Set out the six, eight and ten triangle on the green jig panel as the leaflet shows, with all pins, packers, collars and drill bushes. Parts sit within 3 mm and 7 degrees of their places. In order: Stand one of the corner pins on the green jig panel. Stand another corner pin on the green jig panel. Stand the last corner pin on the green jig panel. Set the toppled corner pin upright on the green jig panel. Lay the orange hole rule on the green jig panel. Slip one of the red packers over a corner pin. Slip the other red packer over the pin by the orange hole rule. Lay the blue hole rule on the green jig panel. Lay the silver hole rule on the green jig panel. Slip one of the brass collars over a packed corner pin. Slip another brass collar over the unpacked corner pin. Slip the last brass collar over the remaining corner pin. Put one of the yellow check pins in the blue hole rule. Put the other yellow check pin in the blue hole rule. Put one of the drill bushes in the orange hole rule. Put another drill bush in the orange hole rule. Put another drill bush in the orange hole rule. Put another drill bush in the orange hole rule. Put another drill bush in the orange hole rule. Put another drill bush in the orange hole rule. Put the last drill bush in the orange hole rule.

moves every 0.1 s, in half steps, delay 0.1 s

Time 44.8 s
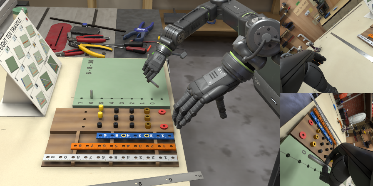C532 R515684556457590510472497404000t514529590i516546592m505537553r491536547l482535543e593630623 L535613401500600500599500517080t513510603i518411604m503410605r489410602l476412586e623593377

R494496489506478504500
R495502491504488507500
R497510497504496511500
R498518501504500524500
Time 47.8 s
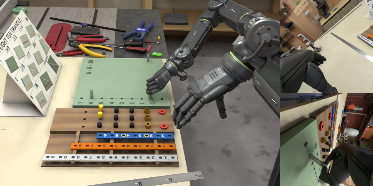C532 R513695554420558513485500401000t515529591i516546592m505537553r491536547l482535543e592633623 L535613401500600500599500517080t513510603i518411604m503410605r489410602l476412586e623593377

hold
R504498501
R508498499
R511496501
R513498500
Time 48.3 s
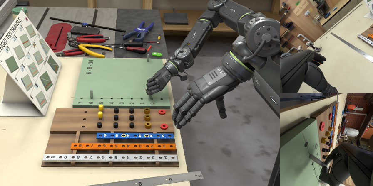C532 R513695554420558513485500401000t515529591i516546592m505537553r491536547l482535543e592633623 L535613401500600500599500517080t513510603i518411604m503410605r489410602l476412586e623593377

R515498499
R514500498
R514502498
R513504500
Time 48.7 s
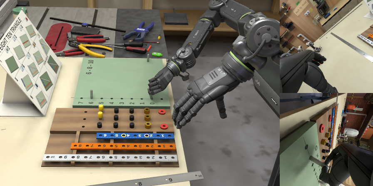C532 R515695554420558513485500401000t515529591i516546592m505537553r491536547l482535543e593633623 L535613401500600500599500517080t513510603i518411604m503410605r489410602l476412586e623593377

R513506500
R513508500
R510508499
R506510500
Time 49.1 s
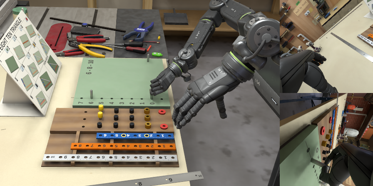C532 R517696554420558513484500401001t515528591i516546592m505537553r491536547l482535543e594633623 L535613401500600500599500517080t513510603i518411604m503410605r489410602l476412586e623593377

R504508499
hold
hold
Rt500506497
